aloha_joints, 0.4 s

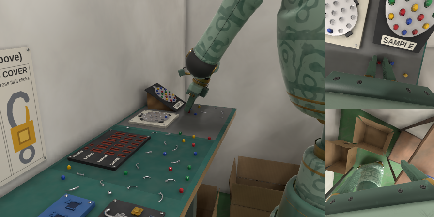R joints 32 -10 16 91 96 155 97, 479 -267 153, 0 0 -100, 0 -100 0, 110. L joints 29 23 -39 77 41 -100 116, 490 287 21, 22 31 -93, 81 -58 0, 17. Torso joints 420. Base. Camera -585 639 392, 93 -21 -31, -22 -97 -1
[0.498, 0.403, -0.687, 1.353, 0.723, -1.748, 2.032, 0.15, 0.566, -0.172, 0.272, 1.580, 1.678, 2.708, 1.687, 1.00, 0.420, 0.000, 0.000, 0.000]

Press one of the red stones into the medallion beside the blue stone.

[0.499, 0.400, -0.692, 1.341, 0.715, -1.732, 2.028, 0.15, 0.566, -0.172, 0.272, 1.580, 1.678, 2.708, 1.687, 1.00, 0.420, 0.000, 0.000, 0.000]
